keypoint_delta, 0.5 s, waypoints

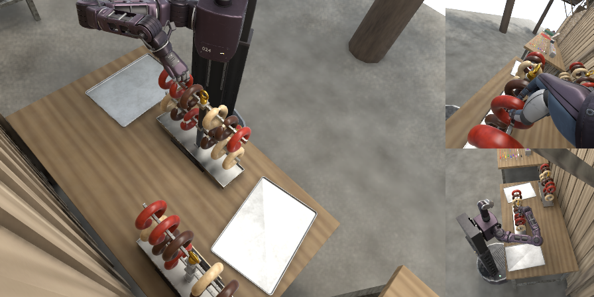R -38 838 762, 16 97 17, 71 1 -71, 11, tips 13 22 104, 13 54 105, 6 38 52, -9 36 46, -18 35 42. Base. Camera 1158, 10 86 50, 99 -12 0

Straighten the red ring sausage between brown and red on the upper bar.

R501501501494500505506500494t500494500i500507501m500500501r500500500l500500500
